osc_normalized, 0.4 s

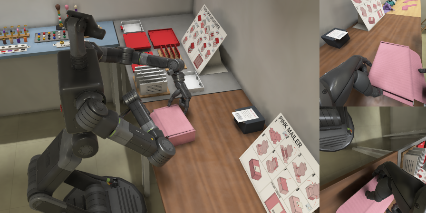R 296 21 848, 62 -30 -72, -21 82 -53, 32, tips 13 13 124, 15 77 125, 6 43 74, -10 40 66, -22 39 60. L 455 82 876, -46 -24 -86, -68 71 17, 53, tips 15 -1 124, 15 -94 125, 7 -43 74, -9 -40 66, -21 -39 60. Base. Camera 8 -1267 2088, 19 74 -65, 97 -25 1

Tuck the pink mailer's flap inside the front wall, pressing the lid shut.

[0.013, 0.007, -0.029, -0.011, -0.121, -0.042, 0.68, 0.008, 0.015, 0.000, 0.000, 0.000, 0.000, 0.000, 0.000, 0.000, 0.000, 0.000, 0.000, 0.000, 0.000, 0.000, -0.014, 0.002, -0.023, -0.111, -0.087, 0.019, -0.09, 0.000, 0.000, 0.000, 0.000, 0.000, 0.000, 0.000, 0.000, 0.000, 0.000, 0.000, 0.000, 0.000, 0.000, 0.000, 0.000, 0.000, 0.000]
